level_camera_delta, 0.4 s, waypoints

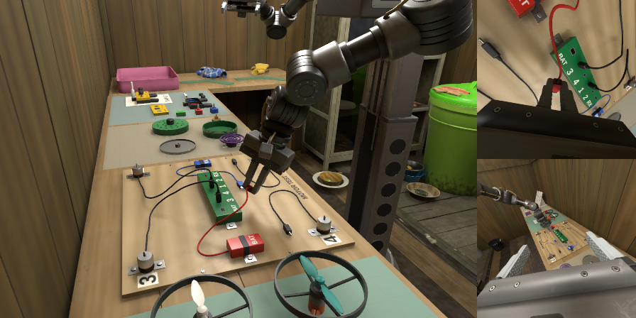R 4 9 1309, -11 25 -96, -99 -7 10, 110. L 30 382 686, -35 94 6, -81 -33 48, 15. Base. Camera 449, 0 41 91, 100 0 0

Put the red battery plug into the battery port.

R500500500 L494490481470530528485 B500500500
